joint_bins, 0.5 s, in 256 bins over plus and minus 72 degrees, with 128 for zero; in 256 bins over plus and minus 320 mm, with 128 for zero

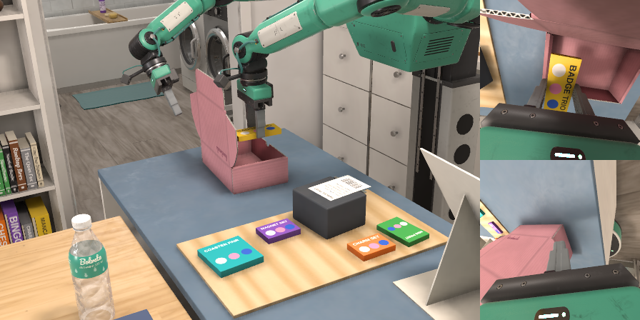R joints 90 36 -108 69 -48 69 -152, 678 -185 136, -20 52 -83, -18 -85 -49, 0. L joints 105 24 -120 100 100 -65 68, 566 84 143, -1 1 -100, -6 -100 -1, 46. Torso joints 684. Base. Camera 1187 1378 676, -37 -84 -39, -90 42 -5

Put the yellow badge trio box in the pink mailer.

128 128 128 128 128 128 128 0 118 99 132 106 129 128 138 85 128 128 128 128
